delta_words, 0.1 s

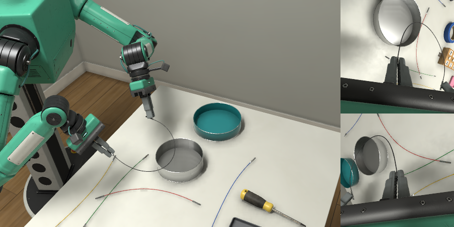R -260 787 790, 56 83 1, -69 47 -55, 4. L -139 788 958, 17 84 -51, -25 -46 -85, 4. Camera 1706, -6 64 77, 100 9 0

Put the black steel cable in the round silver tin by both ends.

R right 19 up 10 away 6 tipaway 5 cw 13 close 4 L left 7 up 8 near 31 tipnear 1 ccw 13 tipleft 3 close 4
